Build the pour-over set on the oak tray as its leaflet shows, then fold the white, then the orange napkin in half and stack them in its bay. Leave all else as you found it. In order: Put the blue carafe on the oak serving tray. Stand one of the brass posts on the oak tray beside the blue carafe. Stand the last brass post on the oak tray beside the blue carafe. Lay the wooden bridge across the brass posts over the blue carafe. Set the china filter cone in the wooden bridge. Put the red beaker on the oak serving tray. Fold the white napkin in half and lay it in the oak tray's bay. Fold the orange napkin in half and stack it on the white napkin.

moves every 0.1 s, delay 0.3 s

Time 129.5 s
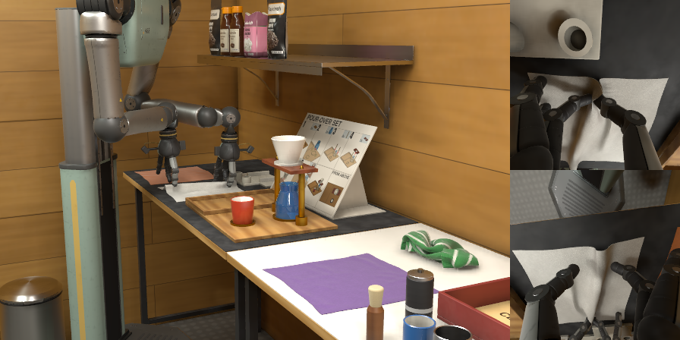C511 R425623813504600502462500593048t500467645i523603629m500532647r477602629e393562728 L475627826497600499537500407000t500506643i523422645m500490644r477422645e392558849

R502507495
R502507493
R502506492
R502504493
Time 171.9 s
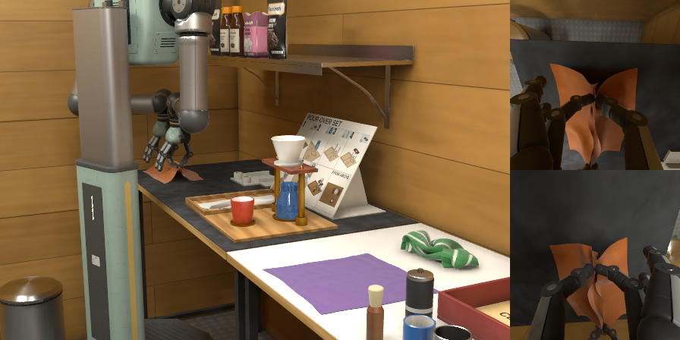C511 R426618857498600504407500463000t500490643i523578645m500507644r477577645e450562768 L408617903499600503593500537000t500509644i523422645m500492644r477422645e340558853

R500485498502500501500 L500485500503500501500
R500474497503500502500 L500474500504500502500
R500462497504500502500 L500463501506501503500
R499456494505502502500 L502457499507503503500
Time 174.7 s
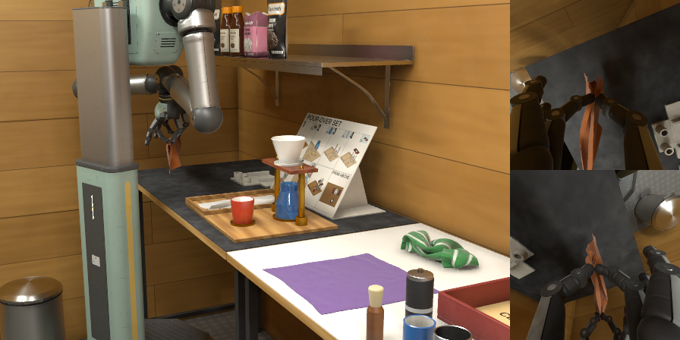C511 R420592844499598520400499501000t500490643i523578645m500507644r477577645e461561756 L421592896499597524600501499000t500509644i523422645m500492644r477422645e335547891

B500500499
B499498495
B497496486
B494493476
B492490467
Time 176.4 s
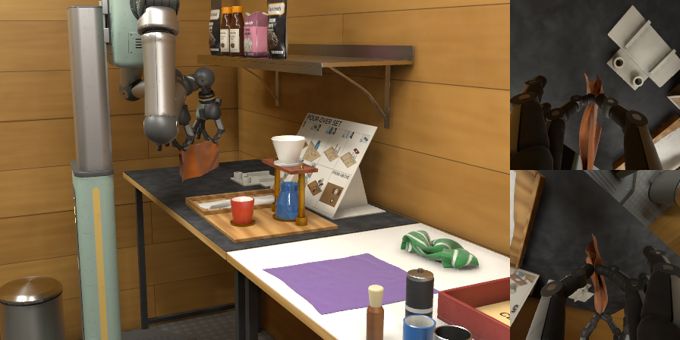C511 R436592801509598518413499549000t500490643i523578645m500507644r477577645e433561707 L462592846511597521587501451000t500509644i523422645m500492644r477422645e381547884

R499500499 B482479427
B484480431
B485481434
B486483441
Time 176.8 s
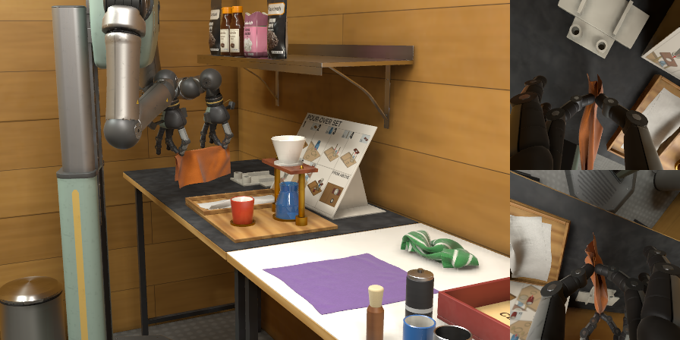C511 R435592779513598516427498568000t500490643i523578645m500507644r477577645e409561689 L471592817516597518573501432000t500509644i523422645m500492644r477422645e402547873

B488485448
B490487457
B492490465
B494493474
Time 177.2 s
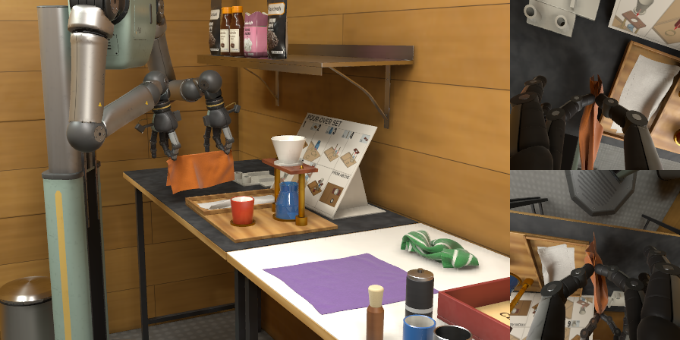C511 R431592762515598513441498581000t500490643i523578645m500507644r477577645e388561678 L473592793519597515559501419000t500509644i523422645m500493644r477422645e417547860

B496495484
B498497493
hold
hold
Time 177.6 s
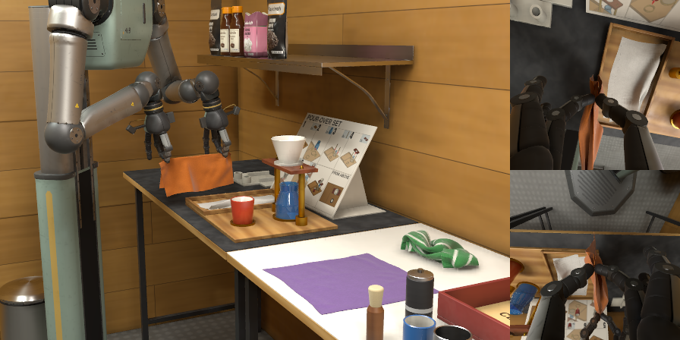C511 R428592754517598512449498586000t500490643i523578645m500507644r477577645e375561674 L473592780520597513550501414000t500509644i523422645m500493644r477422645e424547852

hold
hold
hold
hold
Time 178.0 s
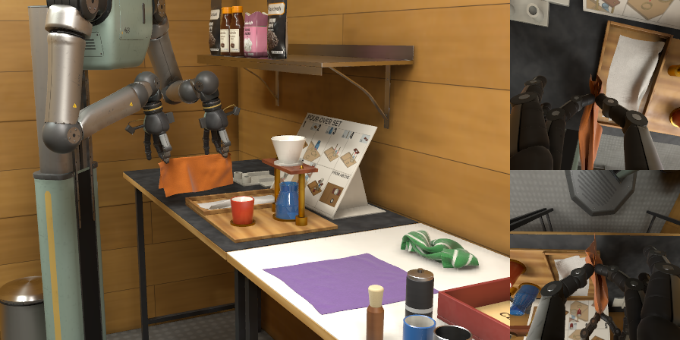C511 R428592753517598511450499587000t500490643i523578645m500507644r477577645e373561673 L473592779520597513550501413000t500509644i523422645m500493644r477422645e425547851

hold
hold
hold
hold
R500499500 L500499500
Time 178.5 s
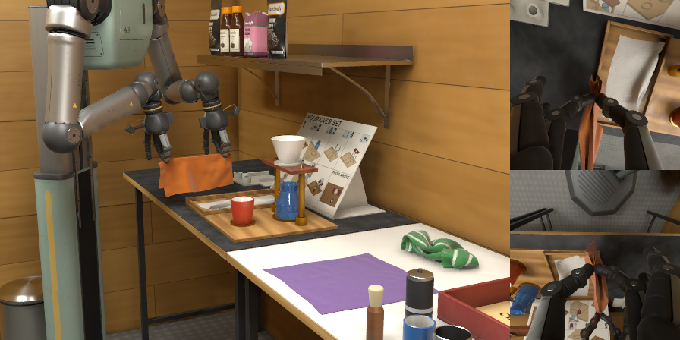C511 R428592753517598511450499587000t500490643i523578645m500507644r477577645e374561673 L473592779520597513550501413000t500509644i523422645m500493644r477422645e424547851

R505498505500502500500 L506497501500502499500
R511496512500504499500 L513496504501504499500
R520495519501505498500 L522496510501505498500
R527495524502506497500 L529496515502505497500
R528496526502505497500 L531496517502505496500
R525497525502504497500 L529497517502504496500
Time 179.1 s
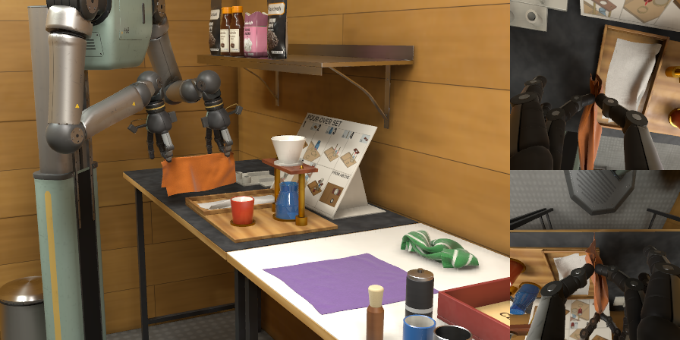C511 R430591756517598511452499588000t500490643i523578645m500507644r477577645e376561677 L476591780521597513547501412000t500509644i523422645m500493644r477422645e424548850

R519498519501503497500 L521498514502503496500
R513498512501502498500 L513499510502502497500
R506498506 L507499505
hold
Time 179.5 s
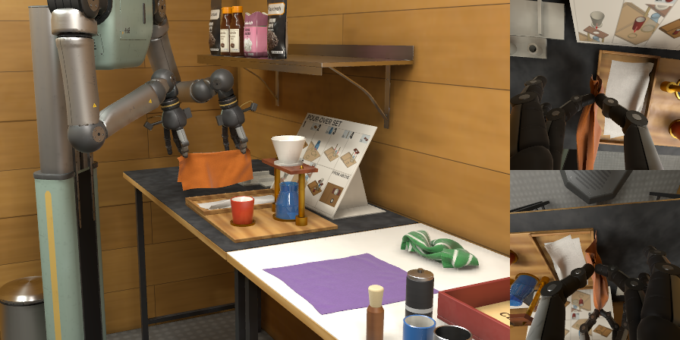C511 R443590767522597512459498591000t500490643i523578645m500507644r477577645e388562686 L489590787527595513541501409000t500509644i523422645m500493644r477422645e423549849

hold
hold
hold
R506508500501500499500 L506505500500500499500
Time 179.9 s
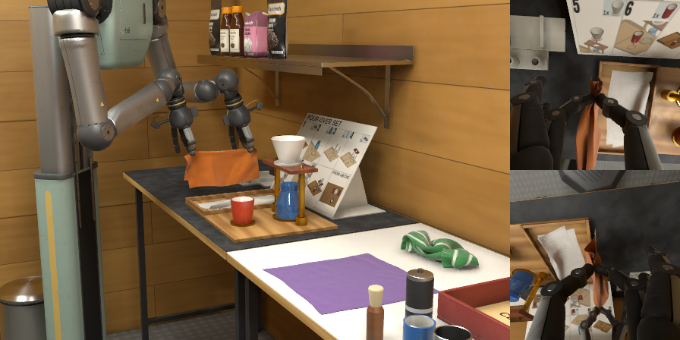C511 R446590771524596512461498592000t500490643i523578645m500507644r477577645e391562689 L493590790529595514539502408000t500509644i523422645m500493644r477422645e423549849

R514516500501500498500 L514512499501500498500
R519520496 L518518495501500498500
R520521492501500499500 L519519491501500498500
R516519484501500499500 L516517483
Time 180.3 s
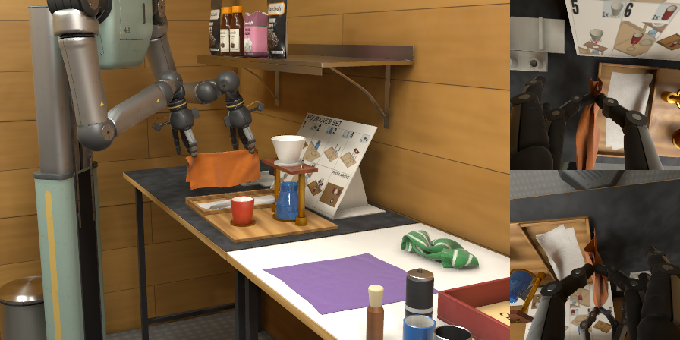C511 R448592771525596512461498592000t500490643i523578645m500507644r477577645e392562689 L495592791530594515540502408000t500509644i523422645m500493644r477422645e423549848

R512516476 L513515476
R511513472 L511513472
R511512471500500499500 L510512470
R511513472 L510513471
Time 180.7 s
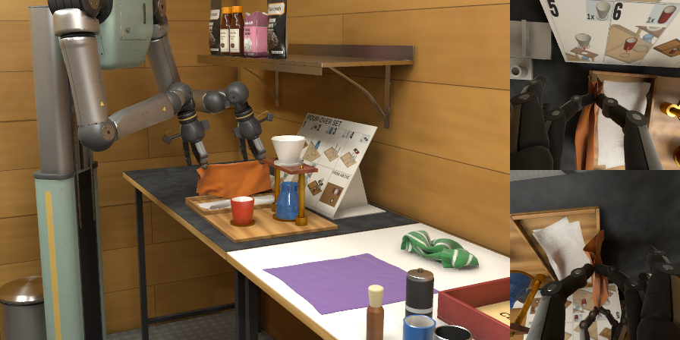C511 R457601766526596513461498592000t500490643i523578645m500507644r477577645e393562686 L504600785532594516540502408000t500509644i523422645m500493644r477422645e425553841

R511516472 L510515472
R510518474 L510517474
R509519475 L509519475
R509521477 L508520477
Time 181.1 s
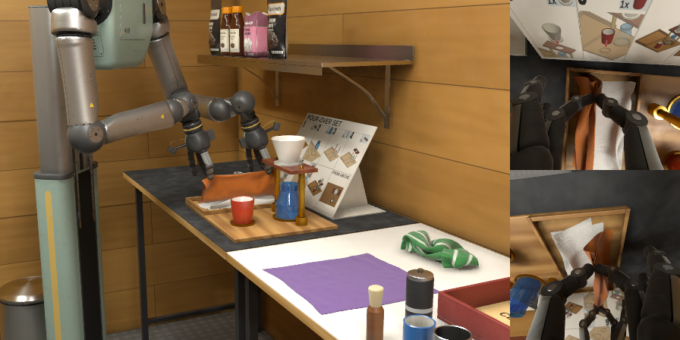C511 R462608752526596513461498592000t500490643i523578645m500507644r477577645e386562680 L509607772532593516540502408000t500509644i523422645m500493644r477422645e433556828

R508522480 L507521479
R506520483 L505520483
R505516487 L504516487
R502508493 L502508493
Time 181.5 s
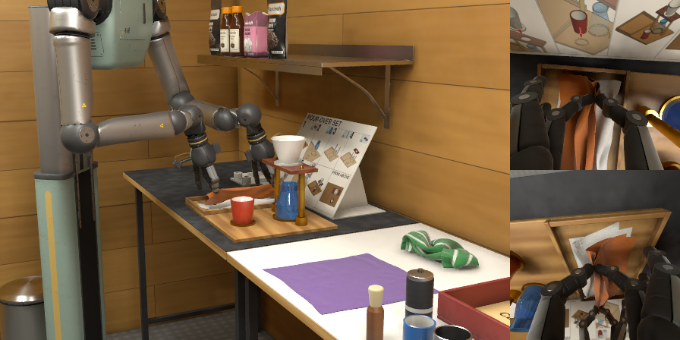C511 R466616743526596513461498592000t500490643i523578645m500507644r477577645e384562678 L513615763532593516540502408000t500509644i523422645m500493644r477422645e435557819

R500502498 L500502498
hold
hold
hold
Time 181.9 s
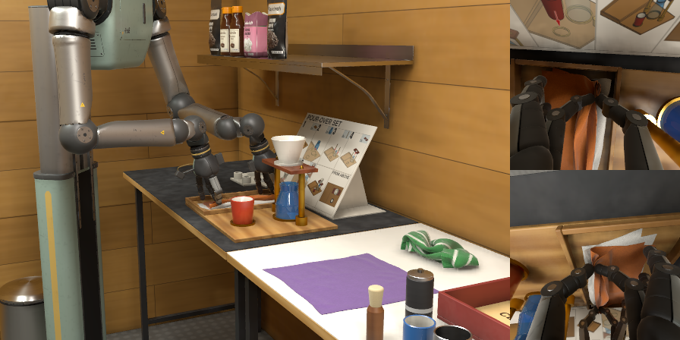C511 R468622739526596513461498592000t500490643i523578645m500507644r477577645e383561675 L515621758532593516540502408000t500509644i523422645m500493644r477422645e435558811

hold
Rt500515493i500502499m500479489r500503499 Lt500485492i500498499m500522488r500498499
Rt500504497i500511494m500492496r500512494 Lt500496497i500488494m500509496r500488493
Rt500492501i500516491m500508502r500518489 Lt500509500i500484491m500493501r500486492
Rt500488502i500519488m500514503r500516490 Lt500513501i500479486m500486502r500479486
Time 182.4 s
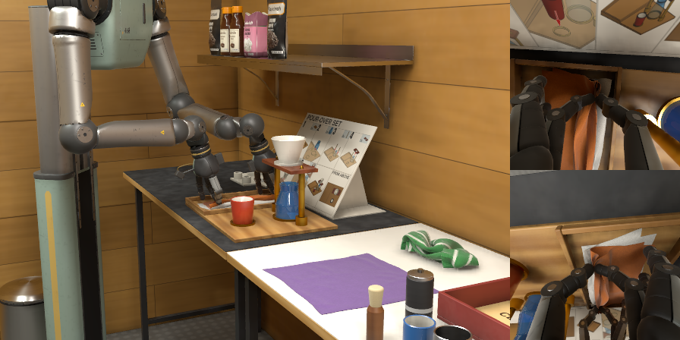C511 R468622739526596513461498592000t500490643i523578645m500507644r477577645e383561675 L515621758532593516540502408000t500509644i523422645m500493644r477422645e435558811

Rt500487502i500517489m500517503r500513491 Lt500514502m500484503r500484489
Rt500491501m500510502r500510492 Lt500509501i500492494m500490502
Rt500496500 Li500496496r500495496
Rt500499500 Lt500501500
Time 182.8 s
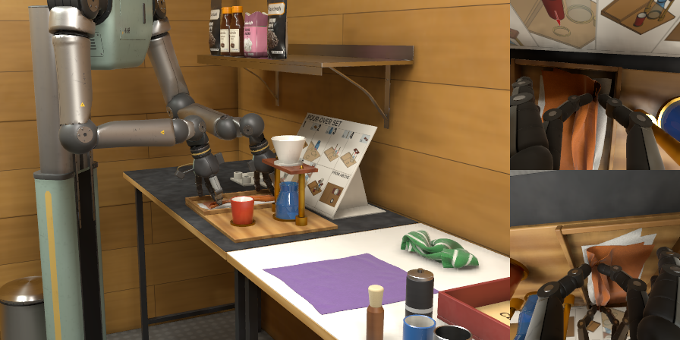C511 R468622739526596513461498592014t500483644i523594635m500515646r477595636e383561675 L515621758532593516540502408014t500517644i523404635m500485645r477405635e435558811

R500497497i500501499r500504497 L500496498
R502492493r500503497 L502491494
R502484493r500503497 L502484493
R500475497r500501499 L501475496
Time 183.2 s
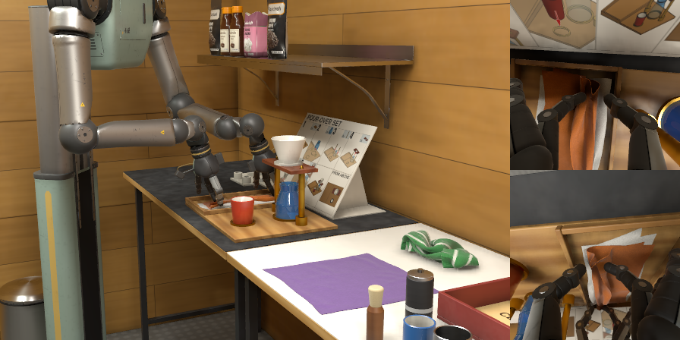C511 R468622739526596513461498592027t500477645i523602630m500521647r477600632e383561675 L515621758532593516540502408026t500523645i523398630m500479647r477398629e435558811

R496470501 L497470501
R492469504 L491471505
R483470507 L481475510
R473471511 L468481515
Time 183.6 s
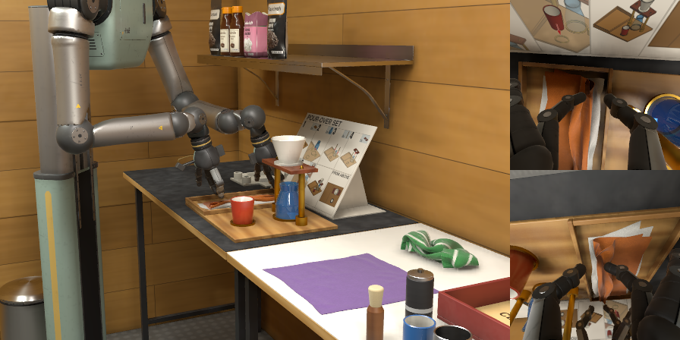C511 R469614737526595514461498592027t500477645i523602629m500521647r477603629e380562679 L516613756532593516540502408026t500523645i523398629m500479647r477398629e439557812

R464470514 L457484519
R460471515 L453486521e495488543
R459471516 L452486522
R461473515e497498490 L454487520
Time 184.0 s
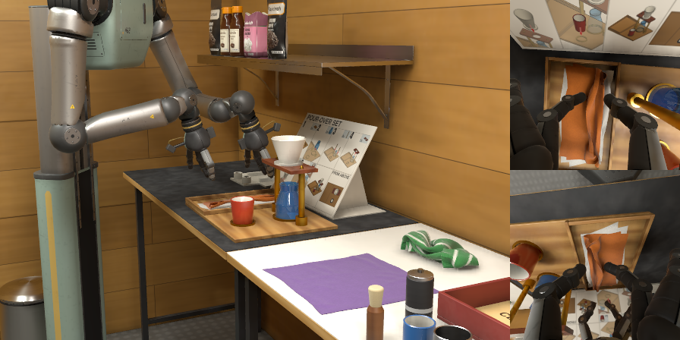C511 R460601740527595513461498592027t500477645i523602629m500521647r477603629e375562683 L506603761532593516540502408026t500523645i523398629m500479647r477398629e442554824

R467477512 L461489517
R476483509 L472492512
R486490505 L483495507
R494496502
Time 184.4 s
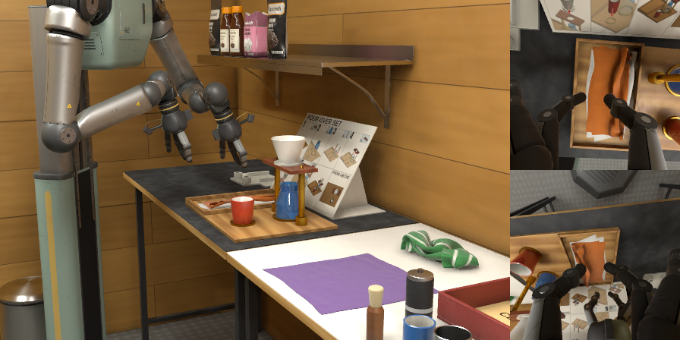C511 R443588747527595513461498592027t500477645i523602629m500521647r477603629e371561678 L485597770532593516540502408026t500523645i523398629m500479647r477398629e441547842

hold
hold
hold
hold
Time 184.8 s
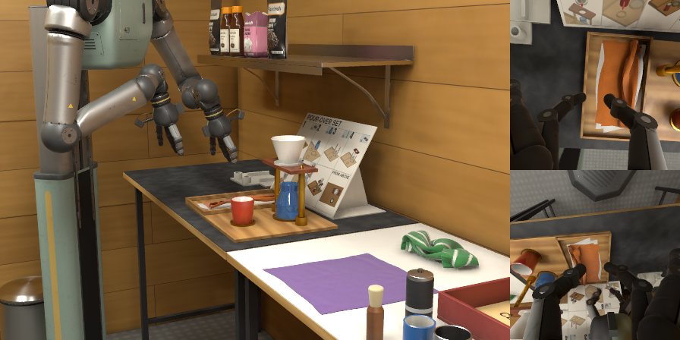C511 R438585749527595513461498592027t500477645i523602629m500521647r477603629e371561677 L479596773532593516540502408026t500523645i523398629m500479647r477398629e441543849

hold
hold
hold
hold
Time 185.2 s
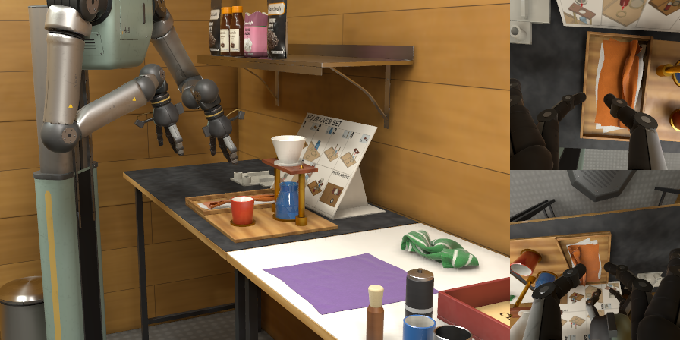C511 R438585749526596513461498592027t500477645i523602629m500521647r477603629e371561677 L480596773532593516540502408026t500523645i523398629m500479647r477398629e441543848

hold
hold
hold
hold
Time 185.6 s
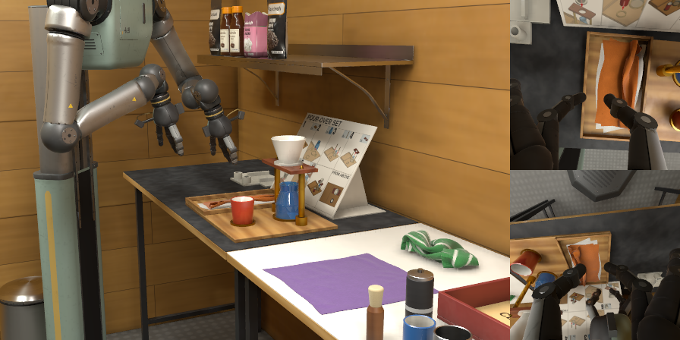C511 R438585749526596513461498592027t500477645i523602629m500521647r477603629e371561677 L480596773532593516540502408026t500523645i523398629m500479647r477398629e441543848

done
